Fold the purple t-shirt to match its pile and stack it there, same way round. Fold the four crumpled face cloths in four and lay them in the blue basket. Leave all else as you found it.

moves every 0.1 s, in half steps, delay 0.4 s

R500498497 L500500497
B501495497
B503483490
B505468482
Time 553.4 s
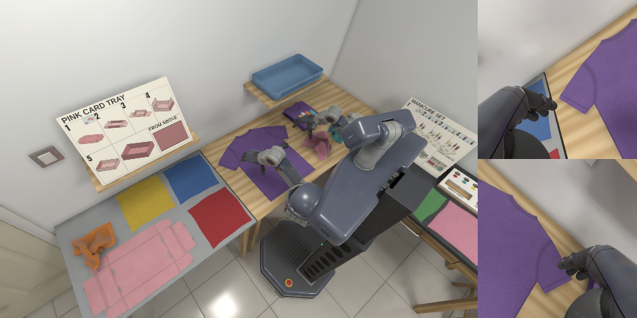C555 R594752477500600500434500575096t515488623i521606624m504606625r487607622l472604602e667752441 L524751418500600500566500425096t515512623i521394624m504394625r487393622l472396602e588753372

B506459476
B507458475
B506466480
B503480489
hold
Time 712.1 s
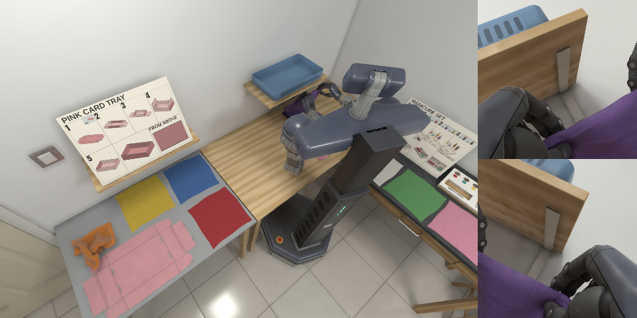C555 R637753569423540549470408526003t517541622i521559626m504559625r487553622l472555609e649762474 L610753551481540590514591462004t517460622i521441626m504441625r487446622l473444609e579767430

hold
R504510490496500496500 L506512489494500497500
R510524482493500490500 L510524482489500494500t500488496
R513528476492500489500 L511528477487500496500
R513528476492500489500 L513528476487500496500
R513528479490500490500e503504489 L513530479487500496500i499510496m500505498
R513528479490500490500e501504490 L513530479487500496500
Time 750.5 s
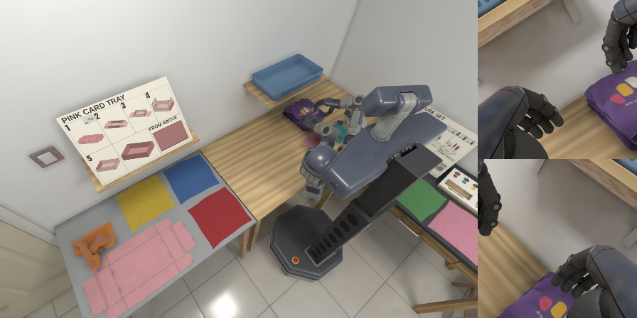C555 R633761527462591518424459551046t514516625i521577626m504578626r487578622l472580609e658768444 L607763498495588546543544421047t515484624i521422625m504422625r487421622l473419610e593767387

R521500504523526511500 L489510472525524506500
R521500504521526510500 L487510473525524506500
R520498506520526511500 L486510475524522507500
R520500506520524511500t500499500m500501500r500501500l501501500 L489510475523522506500t500501500i500499500m500499500r500499500l500499499
R520500506517522508500 L492508477520520506500
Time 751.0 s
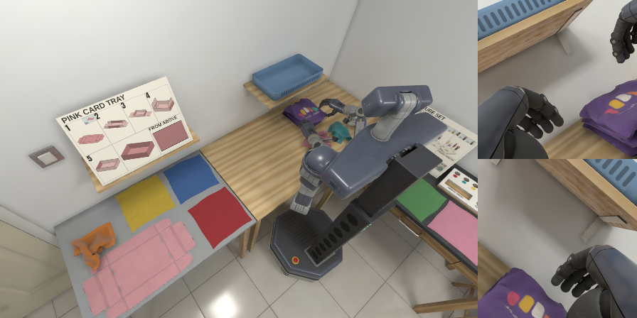C555 R640761530461579547444439557048t515515625i521579626m504579626r487579622l472581609e666770426 L605765491504574567520565427049t515485624i521421625m504421625r487421622l473419610e575770370

R516500504516518507500 L493506482517516506500
R513500504516516507500 L496506484514514503500l500499500e480492477
R513500504514516506500 L494510483514514503500e467490484
R513498504511516506500 L494510483513514504500e456488493
R511498503511514506500 L494506483513514504500e443484500
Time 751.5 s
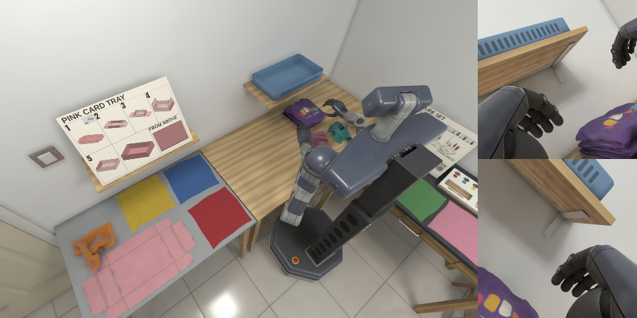C555 R645760533467567567462426556050t515514625i521579626m504579626r487580622l473582609e675768412 L602767485513560579503579439051t515486624i521421625m504420625r487420622l473418609e566767357

R511498503514514506500i500501500r500501500 L494504483514514503500r500499500e434480510
R514500503516518507500 L494504483517516503500e425476516
R516502504514520508500 L493504482518518504500e429474520
R517504506516522510500 L504508479506514506500e465484501
R518500507518522510500 L520512475487508507500e511498477
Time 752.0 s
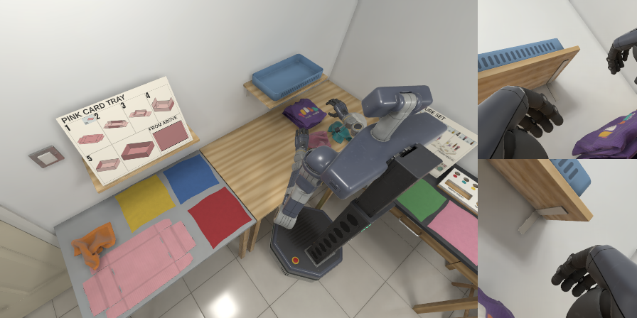C555 R648760534473557577473418551050t515514625i521579626m504579626r487580622l473582609e678766407 L601769481521552583493585448051t515486624i521420625m504420625r487420622l472417609e553763356

R521496507520522508500t500499500m500501500l500501500 L530510473477504508500
R521498507521524507500 L534512472473502510500
R521498507510522507500 L534514472473504510500
R518494501493516504500 L531512475475504508500
R513492496480510503500 L530510476476504510500
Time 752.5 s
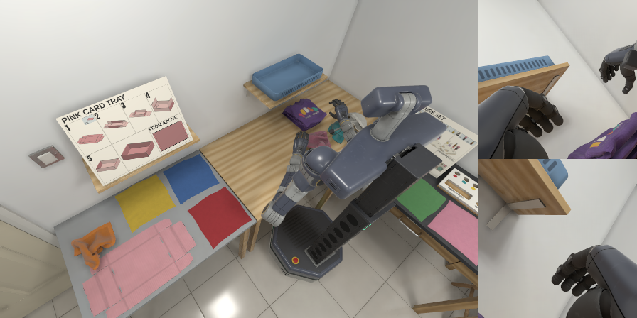C555 R653760537485543589490410542050t515514625i521580626m504579626r487581622l473582609e666765404 L602772476528552581482585451051t515486624i521420625m504420625r487419622l472417609e547760354

R514492492475508503500 L530510476476504510500e574506480
R516492493472506503500 L533514473473504510500
R516492496470508501500 L533516473472504508500
R516492496470508501500 L533514473472504508500
R516492493470508501500 L534514472472504511500
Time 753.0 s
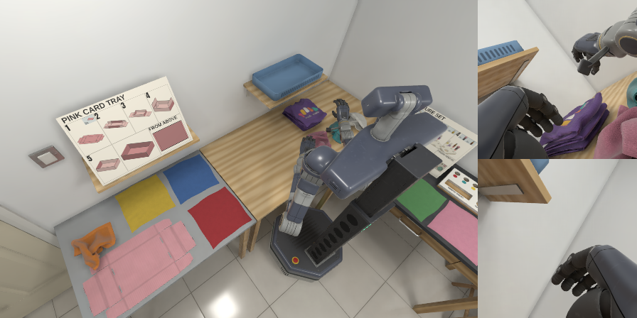C555 R658759537497546589500411546051t515514625i521580626m504580626r487581622l473583609e660765403 L611776469524572565473569433051t515486624i521420625m504420625r487419622l472417609e568763345

R514492494472508503500 L530514476475502511500
R514494494472508503500 L517508486486502506500
R514494494470508501500
R514494494469508503500 L500500497
R514494494469508503500 L500500497500500500500
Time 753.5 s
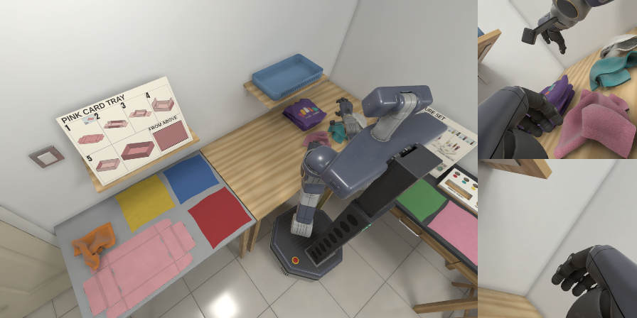C555 R662758536502568573506427568052t515514625i521580626m504580626r487581622l473583609e666767407 L620781460518589543465546419051t515486624i521420625m504420625r487419622l472417609e576764347

R517494494470508501500
R517494494470508501500
R516494496470508501500
R516496496469508503500
R514496494469508503500
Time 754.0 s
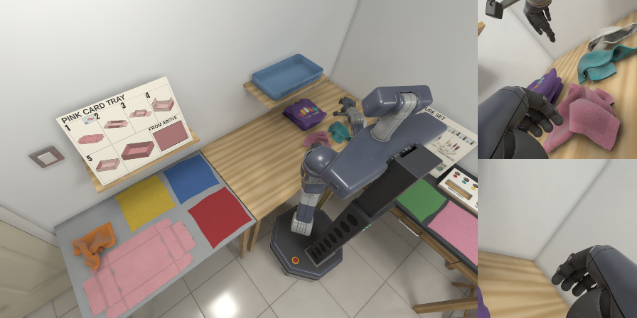C555 R666758534504587548514452586052t515514625i521580626m504580626r487581622l473583609e668769422 L621782459517591539464542417051t515486624i521420625m504420625r487419622l472417609e576765347

R514494494473508501500
R507496496484504501500e513494541
hold
hold
R500498497
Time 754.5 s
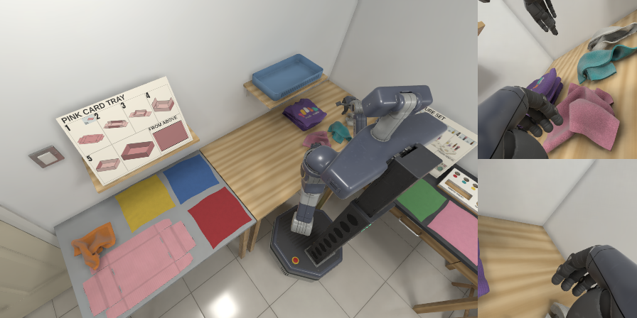C555 R670757532505597525521475594052t515514625i521580626m504580626r487581622l473583609e670769442 L621782459517591539464542417051t515486624i521420625m504420625r487419622l472417609e576764347

hold
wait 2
L501500499
R503498497
hold
hold
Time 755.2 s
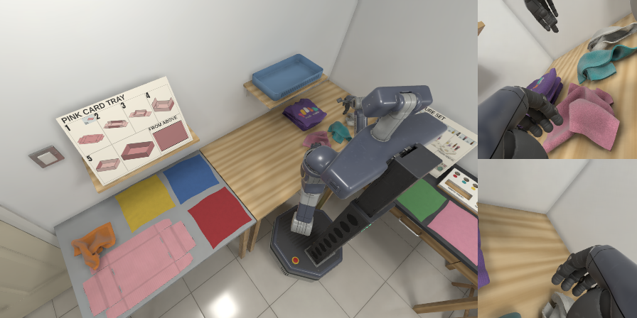C555 R671757532505598520522479595052t515514625i521580626m504580626r487581622l473583609e672768444 L621782459517591539464542417051t515486624i521420625m504420625r487419622l472417609e576765347

L500500500500502500500t500499500r500501500l500501500
L503508508504508496500i500501500m500501500
L506516520510514493500t500498500i500502500m500502500r500503500l500503500
L506518525513518493500t501495499m500501500
L504518527513518493500t500497500i500503500m500503500r500503500l500503500
L504518527511518492500t500497500i500502500m500501500
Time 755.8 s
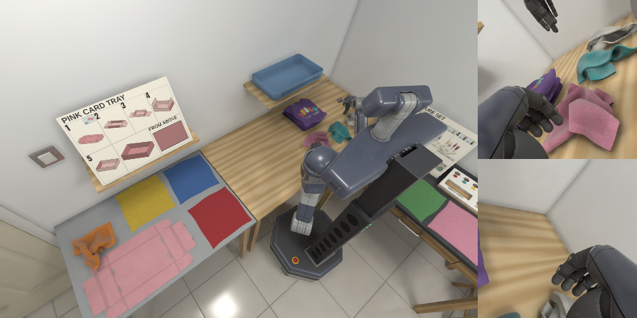C555 R671757532505598520522479595052t515514625i521580626m504580626r487581622l473583609e672768444 L621783460519590539462544418050t515486624i521421625m504420625r487420622l472418609e576765348

L506518525511518492500t500493500i500504500m500503500r500503500l500503500
L506518525513518493500t500499500i500500501m501500500
L506518525513518493500t500495499i500503500m500502500r500503500l500503500
L506518525511518492500t500501500i500502500m500503500
L507516524511518492500t500498500m500501500
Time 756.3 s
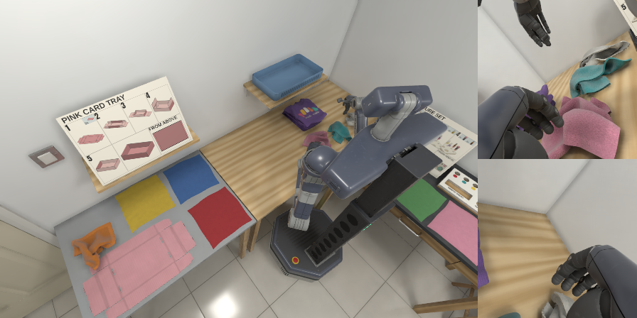C555 R671757532505598520522479595052t515514625i521580626m504580626r487581622l473583609e672768444 L623788468533583544453555431042t515481624i521424625m504423625r487423622l472422609e574767355

L504514516508510494500t500493499i500504500m500502500
L504514504506502497500t500500501i500501500m501500500r500501500l500501500
L504516499506500497500t500496500i500503500m500502500
L506516497t500504501i500499500m500499500
L504516499503500497500m500502500
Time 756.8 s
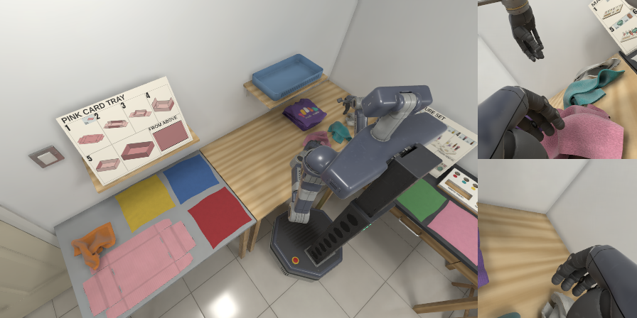C555 R671757532505598520522479595052t515514625i521580626m504580626r487581622l473583609e672768443 L625793475545576547448565444033t515475624i521428625m504426625r487426622l472424609e576769363

R499500499 L504514499503500497500
L508508500503500497500
L513502499
L516498499
L514498500
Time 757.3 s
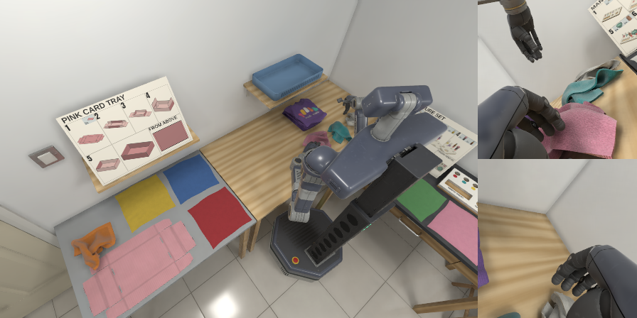C555 R671757532505598520522479595052t515514625i521580626m504580626r487581622l473583609e672768443 L627797476547573549450568446035t515478624i521428625m504428625r487427622l472425609e576769363

R500498497 L513498501
L513498501
L513500499
L513500499
L514498497
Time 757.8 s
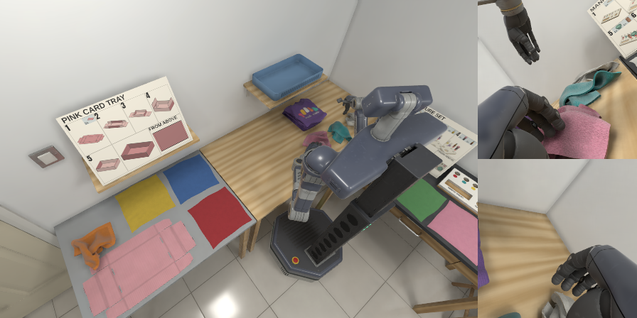C555 R671757532505598520522479595052t515514625i521580626m504580626r487581622l473583609e672768443 L630797476547573550450568447035t515478624i521428625m504428625r487427622l472425609e576769364

L514498497
L514500494
L514500494
L514500494
L514498494
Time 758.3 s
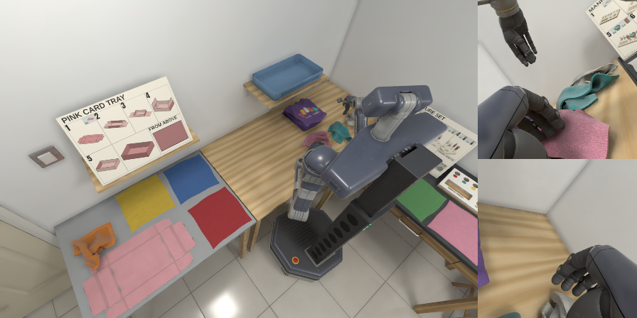C555 R671757532505598520522479595052t515514625i521580626m504580626r487581622l473583609e672768443 L634797476547573550450568447035t515478624i521428625m504428625r487427622l472425609e576769365

L508498497
hold
hold
hold
L501500496496510507500
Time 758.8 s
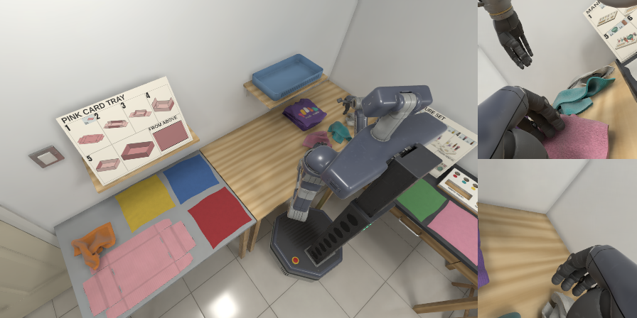C555 R671757532505598520522479595052t515514625i521580626m504580626r487581622l473583609e672768443 L638797475547573550450568447035t515478624i521428625m504428625r487427622l472425609e575769365

L503500497492518514500t500499500r500503500l500502500
L501500499490520518500t500500499i500501500r500501500l500501500
L500500497490522518500t500501500
L500500497490522518500t500501500
L501500499490520518500i500499500r500502500l500502500
L503502497489520517500t500496500i500502500m500501500r500505500l500505500
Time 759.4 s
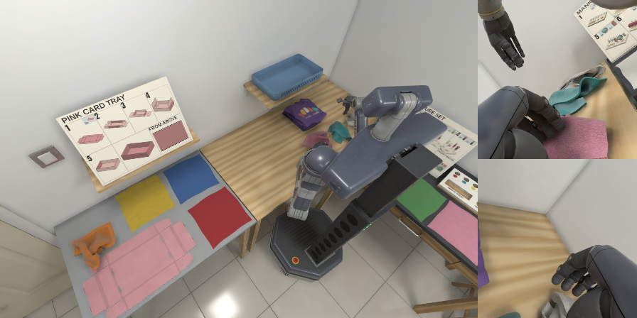C555 R671757532505598520522479595052t515514625i521580626m504580626r487581622l473583609e672768443 L638798475545579541439561450034t515477624i521428625m504428625r487429622l472426609e577770369

L501502496489522517500t501491499i500504500m500502500
L501502496490522518500t501491498i500505499
L503500497490520518500t500501500i500499500m500499500r500498500l500498500
L504500496489520517500t499506501m500499500r500496500l500496500
L504500496490522516500
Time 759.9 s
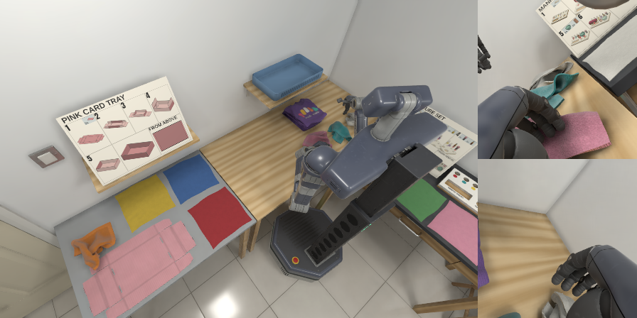C555 R671757532505598520522479595052t515514625i521580626m504580626r487581622l473583609e672768443 L638799474538589526422546457032t515476624i521429625m504429625r487431622l472429609e579770379

L503502497492522517500
L503502497492520517500t500499500i500502500m500503500r500501500l500501500
L503500497494512508500t500495499i500502500m500501500r500504500l500504500
L503500497t501490498i500504499m500502500
L503502497500500497500t500499500i500502500m500503500r500501500l500502500
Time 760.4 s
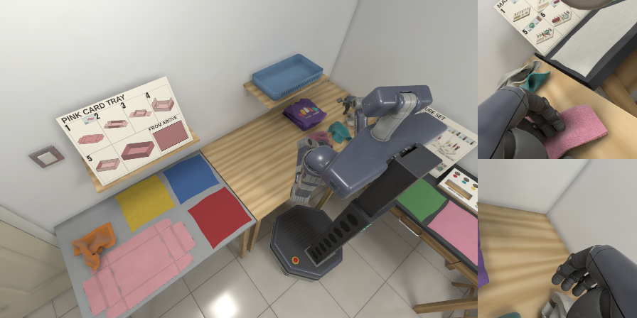C555 R671757532505598520522479595052t515514625i521580626m504580626r487581622l473583609e672768443 L639800473527596510409529471032t515476624i521429625m504428625r487430622l472427609e582768391

L503502497501500496500t500499500i500501500m500501500r500502500l501503500
L503500497501500493500t500495499i500504500m500502500r500502500
L503500500501500493500t501487496i500507498m500503499r500503500l500503500
L503500500501500493500t501486496i499508498m500504499
L501500499501500493500t501490497m500504499r500502500l500502500
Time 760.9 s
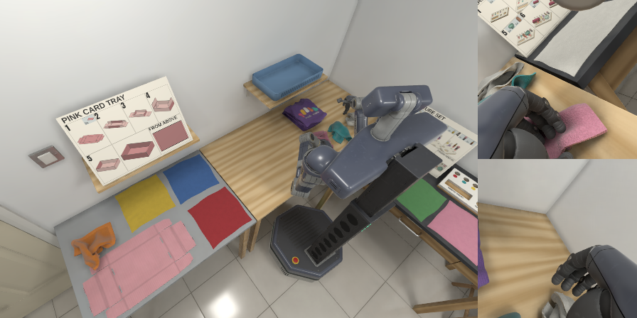C555 R671757532505598520522479595052t515514625i521580626m504580626r487581622l473583609e672768443 L639800473523597505406524477024t515470623i521432625m504431625r487433622l472431609e582767394

L501500499503500492500
L501500499503500492500i500504500m500502500r500502500l500502500
L501502499503500492500t500496499m500502500l500502500
L501500499503500489500i500504499m500502500
L501500499503500486500t500495499i500504499m500503500r500501500l500502500
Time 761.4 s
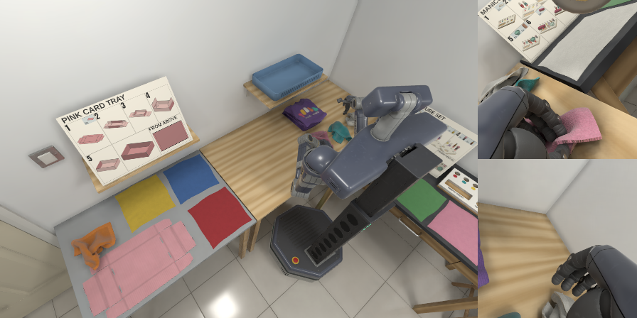C555 R671757532505598520522479595052t515514625i521580626m504580626r487581622l473583609e672768443 L640800473530595507407530478006t516458620i520439623m504435624r487437622l472435609e582767393

L503502497503500486500i500505499r500502500l500502500
L503502497503500492500t500495499
L500500497t500494498i500506498m500503499l500502500
Li500506498m500503499r500501500
Ll500502500
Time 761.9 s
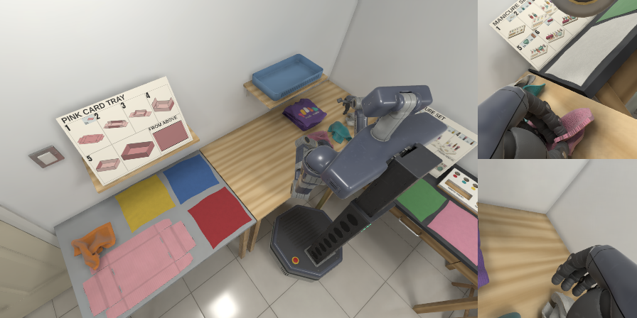C555 R671757532505598520522479595052t515514625i521580626m504580626r487581622l473583609e672768443 L641800474540591509411541478004t516458621i521439624m504437624r487440621l472437609e582768392

Lm500503499
hold
Li500507498
Lt500494498r500501500
Lm500503499
Lt500493498
Lm500504499
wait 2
Li499508498l500501500
hold
Lt500493497r500501501
Lt500492497m500504499
Li500508497
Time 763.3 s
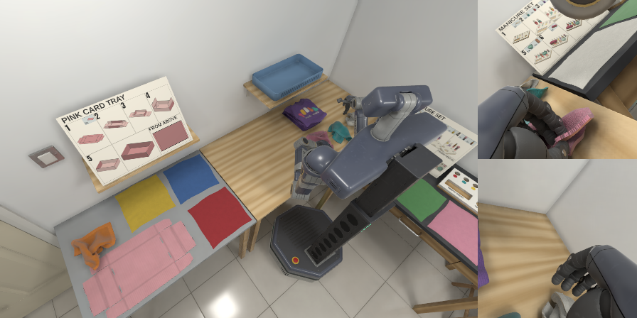C555 R671757532505598520522479595052t515514625i521580626m504580626r487581622l473583609e672768443 L642800473542590510412543479003t516457622i521440625m504439625r487443622l472442609e582768391

L499496499
L487474501500494494500l500501500
L479452504500490489500
L475442503499488487500
L473440504499488487500
L473440504500488489500
L475442503500488489500
L475442503499488487500
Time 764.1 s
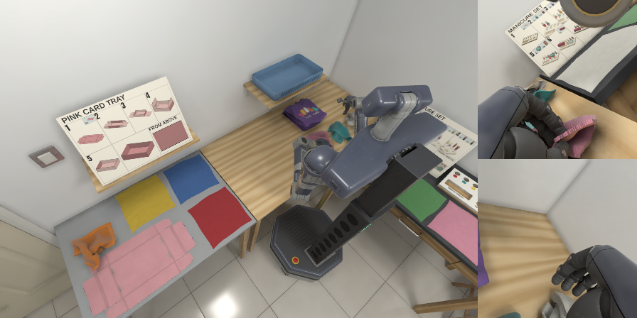C555 R671757532505598520522479595052t515514625i521580626m504580626r487581622l473583609e672768443 L639793474546588512416547474002t516457622i521440625m504440625r487444622l472442609e581768389

L473442504500488489500
L467446499501486490500
L460452491501484493500
L458456489503482494500
R497498497 L458456489503482494500
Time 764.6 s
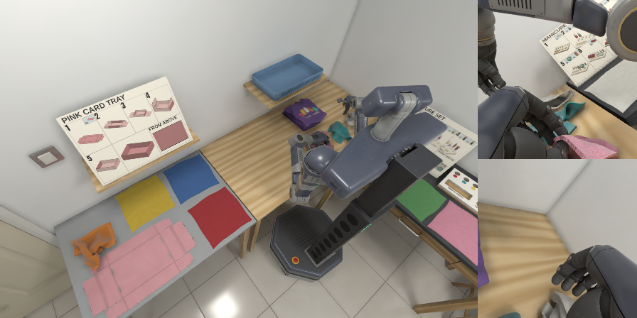C555 R671757532505598520522479595052t515514625i521580626m504580626r487581622l473583609e672768443 L632777476554583517425556465002t516457621i521440625m504440625r487444622l472443609e580769387

R489496494504488501500 L458454489503482494500
R479496490510474501500 L459454487503482494500
R475496489511470503500 L458456489503482494500
R472496489511468503500 L458454489503482494500
R472496489510468501500 L459454487503482494500
